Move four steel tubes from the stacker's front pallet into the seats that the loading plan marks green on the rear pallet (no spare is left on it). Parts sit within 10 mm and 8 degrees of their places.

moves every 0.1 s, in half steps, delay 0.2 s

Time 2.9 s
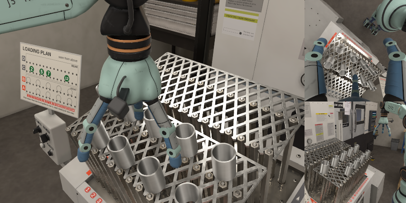C530 R493572340500600500418500557142t500418647i571541647m429541647e409535337

hold
B505500495
B518501483
B534502469
B545502458
B549502455
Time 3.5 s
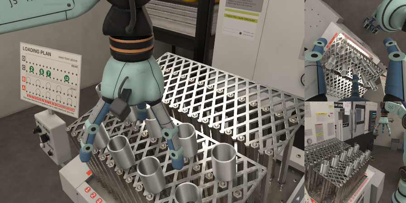C530 R495572340500600501420500560142t500418647i571541647m429541647e411535339

B546501457
B535501467
B518501483
hold
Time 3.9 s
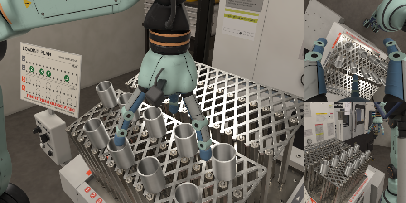C530 R508572347500600500429500570142t500418647i571541647m429541647e423535355

hold
hold
hold
hold
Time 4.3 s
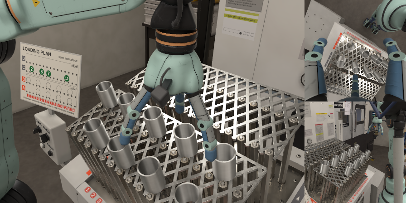C530 R509572346500600500430500571142t500418647i571541647m429541647e427535358

hold
hold
hold
hold
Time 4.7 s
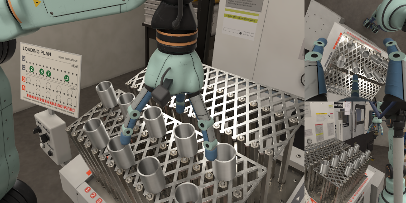C530 R509572347500600500430500571142t500418647i571541647m429541647e427535358

R509508509502510498500t500507500i494497500m506497500
R518518519506520499500t500512500i490494500m510494500
R529528526508526499500t500511500i490494500m510494500
R536534533508528497500t500509499i491495499m509495499
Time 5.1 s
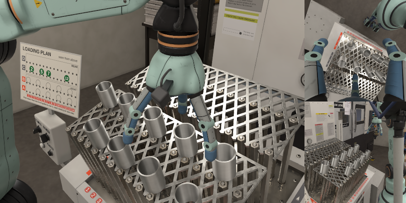C530 R511573348501600502434499575139t500422647i567539647m433539647e427535358

R539538538508530497500t500506500i491495500m509495500
R537538537508532497500t500505500i490495500m510495500
R539538540510532497500t500505500i490494500m510494500
R541540540511534495500t500507500i490494500m509494500
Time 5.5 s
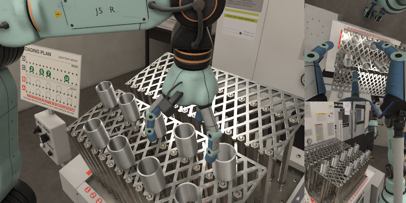C530 R518581356503600507452495588112t500434647i555532647m445532647e431536358

R541542538511534495500t500508500i496498500m504498500
R539540540511534495500t500508500i497498500m504498500
R539538540510534497500t500508500m502499500
R539538540510534497500t500505500i487492499m512493499
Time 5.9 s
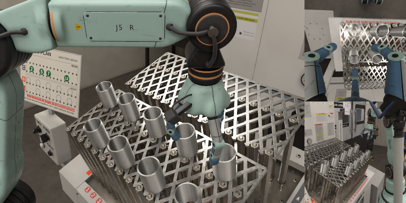C530 R528590365508599513476489596092t500443647i545526647m454526647e435536358

R541540540511534495500t500501500i499499500m501499500
R539538538509532495500t500506499i493496499m506496499
R534534535508530497500t500501500i505503500m495503500
R528530530508528497500
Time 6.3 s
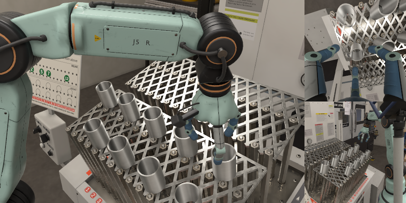C530 R537599374514597518501482598079t500448647i539523647m460523647e440538358

R523522523508526497500
R516516516506522497500m498501500
R509510509504514499500
R503506505
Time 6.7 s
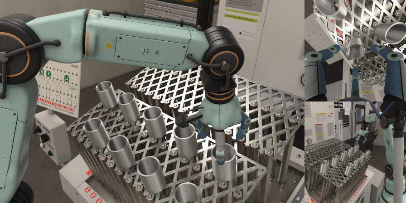C530 R543605380519596520521476595084t500450647i543525647m457525646e444539359

R502502500
hold
hold
hold
R507520505t500505500i496498500m504497500
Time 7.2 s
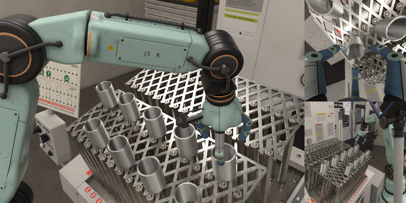C530 R544606381520596520525475594084t500450647i543525646m457525646e444539360

R513542510500500498500
R514552512t500505500i496498500m504498500
R512552512t500505500i496498500m504498500
R509544509t500505500i496497500m504498500
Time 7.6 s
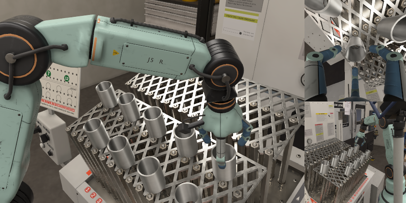C530 R545612382521596520525475594077t500454647i540523647m460523646e446539360

R505532505t500505500i496497500m504498500
R504516503t500505500i496498500m504498500
Rt500505500i496498500m504498500
Rt500506500i496498500m504498500
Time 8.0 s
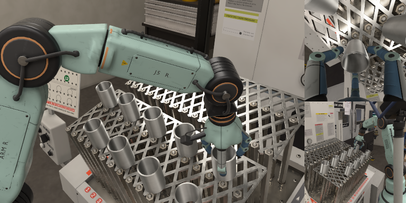C530 R547620384521596520525475594067t500460647i536520647m464521647e449541361

Rt500501500i496498500m504498500
Ri500500499m504498500
Ri501500500m504497500
Rt500515496i484490495m515491495
Rt500529489i467481485m530482485
Rt500538482i457475473m541477473
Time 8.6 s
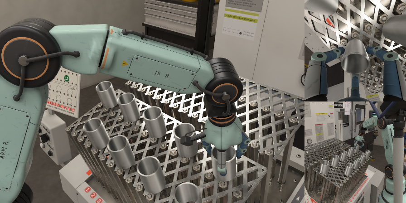C530 R547620384521596520525475593060t500462647i534520646m469518647e449541361

R498496500
R498488500t500536483i459475474
R496466501m538479475
R499446508i460476475
R517442537
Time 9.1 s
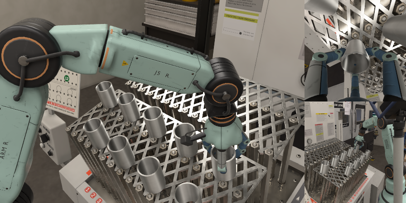C530 R547620384521596520525475594051t500467646i530518646m472516645e449541361

R537446568
R549458586
R552466588
R551468586
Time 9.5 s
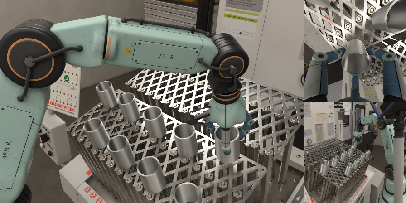C530 R551608392521596520525475594053t500466646i532519646m472517645e452542363

R545474581
R539486566
R528498546t500534484i458474473
R515502524
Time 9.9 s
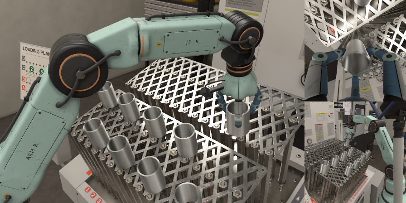C530 R562602411520596520525476594054t500466646i532520646m471517645e467552370

R505502507
hold
hold
hold
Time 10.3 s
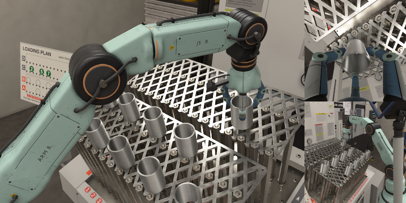C530 R566603417520596520525475594055t500466646i532520646m471517645e473557374

hold
R502510498502500500500
R506524499
R504526499502498502500
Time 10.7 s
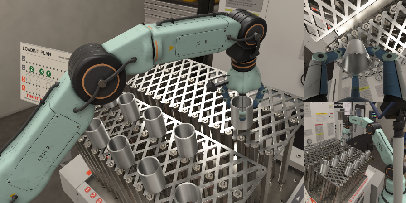C530 R566603417521596520525475593055t500466646i532520646m471517645e472556374

R500520498
R499512496
R498504498
hold
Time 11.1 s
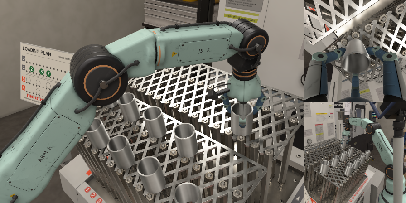C530 R567609417519596522524474593055t500466646i532520646m471518645e473557373

hold
R498502498t500518494i476485490m522487491
Rt500499500i499500500m501500500
Rt500498500i502501500m499501500
Rt500496500i503501500m497501500
Rt500489500i508503500m492504500
Rt500486500i512505499m487506500
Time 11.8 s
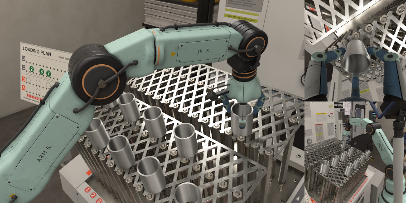C530 R567609417520596522524474593060t500464646i534522647m468520646e473556373

Ri508504500
Ri504502500m494503500
hold
R498490498i500499500
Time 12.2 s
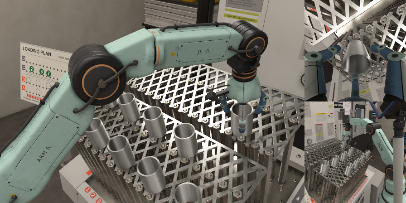C530 R567609417520596522524474593084t500451646i544526646m457525646e473556373

R493466493t500500501
R480446485
R459438478i499500500
R437448475
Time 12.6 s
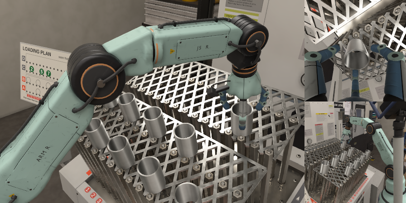C530 R566604416520596522524474593086t500450646i544525647m456526646e472556373

R417478474
R405508475
R400524476
R402530476
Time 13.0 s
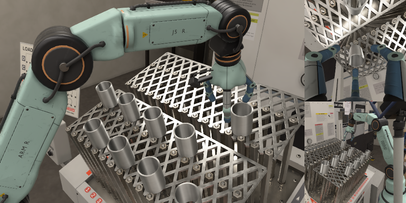C530 R551597410520595522524473593085t500450647i544526647m456526646e459546368

R410530477498502502500
R418526481
R435520487
R457514490
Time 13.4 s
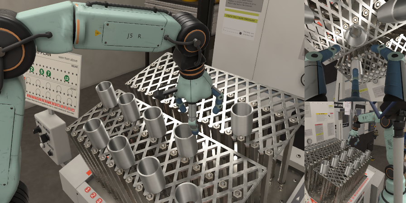C530 R530603405521596521525474593085t500450647i544526647m456526646e437537362

R478508495
hold
R500500500
hold
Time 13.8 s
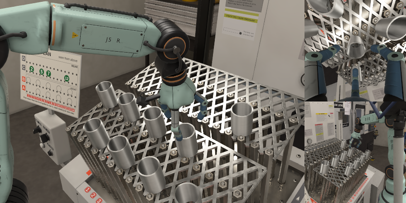C530 R522606404520596521525474593085t500450647i544526647m456526646e428535358

hold
R505520507t500505500i496497500m505497501
R510542514
R512554516t500505499i496497500
R512554514500500498500t500505500i496498500m504497500
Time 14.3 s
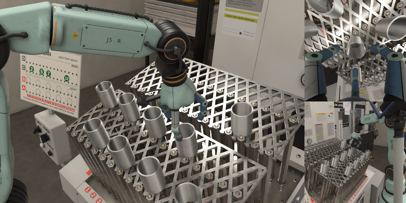C530 R522607404520596521525474593083t500451647i543525647m457525646e429536359

R511544512t500505500i496498500m504497500
R507530507t500505500i496498500m504497500
R504516503t500505500i496498500m505497500
R500506500t500505500i496498500m505497500
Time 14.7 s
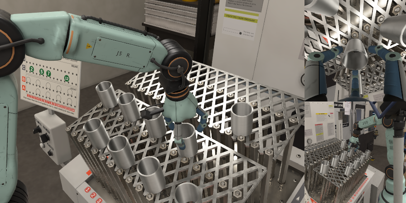C530 R525618407520596521525475593070t500458647i538522647m463522647e434537361

Rt500502500i496498500m505497500
Rt500499500i496497500m505497500
Ri496497500m501500500
Rt500501500i499500500m502499500
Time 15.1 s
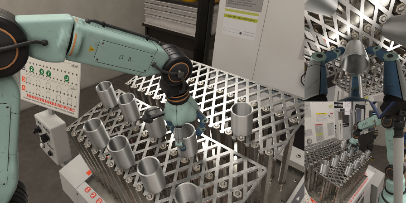C530 R525620407521596521525474593061t500462647i534520647m467519647e434537361

Rt500515496i483491494m518490493
Rt500529490i468482484m534481482
Rt500537483i458475473m543475471
R498496500m541476473
R496488499m540476473
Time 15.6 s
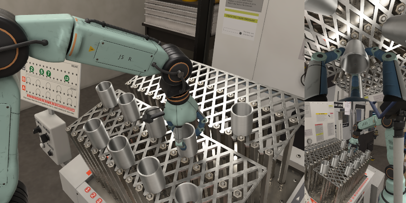C530 R525620407521596521525474593053t500464646i530518646m471517646e434537361

R494468501i462477476m538477475
R491448509
R496446540
R503450577498498500500
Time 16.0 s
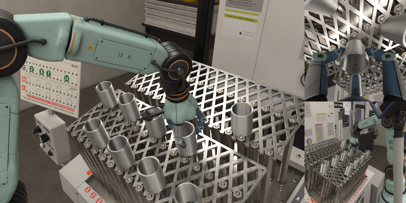C530 R524618408520596521525474593050t500466646i528517645m473516645e433537361

R509462596
R510470602500500500500
R510474600
R510474602i461476474m539476474
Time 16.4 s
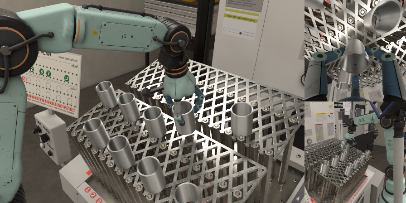C530 R525607422520596520524476594051t500465646i529517646m473517646e437538364

R509478598
R509482592
R510492572
R509502550
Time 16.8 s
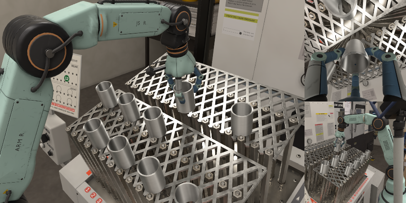C530 R527603444520596519525476594053t500465646i530518646m472517646e448544375

R505506525
R501502508
R498498500
hold
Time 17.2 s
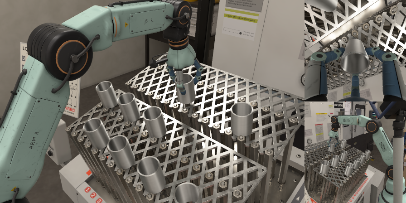C530 R529603456520596519525476594054t500464646i531518646m472517646e453549383

hold
hold
R504510501502500500500
R506522501
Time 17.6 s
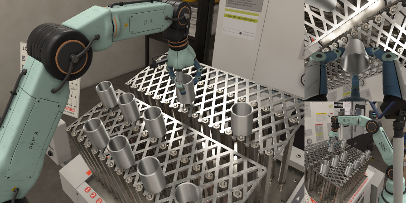C530 R529603456520596520525475594054t500463646i531518646m472517647e453549383

R504524499502500498500
R500518498
R498510498502500500500i460474474m539475473
R498506498
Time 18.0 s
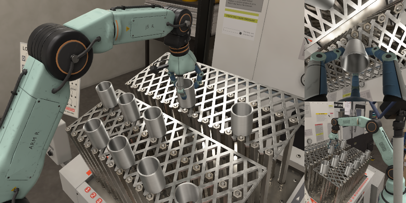C530 R530608457521595521524474593054t500463646i531518646m472517647e453549383

hold
hold
R498502498t500519494i478485491m523485490
Rt500501500i499500500m501500500
Rt500498500i502501500m499501500
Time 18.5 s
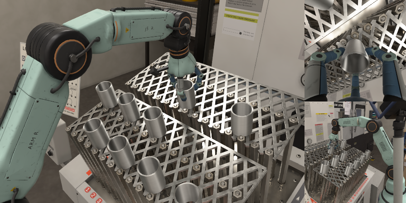C530 R530609457521595522524473593055t500464646i531518646m471518646e453548382

Rt500496500i503501500m497501500
Rt500489500i509504500m489505500
Rt500487500i513506499m485507499
Rt500491500i509505500m488506499
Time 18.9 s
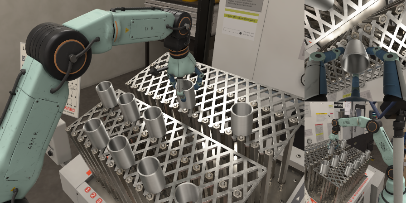C530 R530609456521595522524473593062t500460646i534520647m468520647e453548382

Rm495502499
R498492498i501500500
R493472493m501499500
R483452490
